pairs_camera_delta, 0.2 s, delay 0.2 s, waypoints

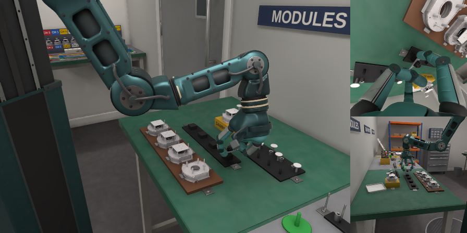R 164 100 688, -13 71 69, -40 -68 62, 43, tips 0 29 107, 26 15 153, -27 15 153. Base. Camera 429, -2 -91 -42

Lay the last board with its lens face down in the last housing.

position x=+5 y=-1 z=-34 rotation rx=-27.1 ry=+5.7 rz=-11.0 grip=-15 thumb thumb_x=+0 thumb_y=+0 thumb_z=+0 index index_x=-3 index_y=-2 index_z=-1 middle middle_x=+3 middle_y=-2 middle_z=-1 | base forward=+0 left=+0 turn_left=+0.0
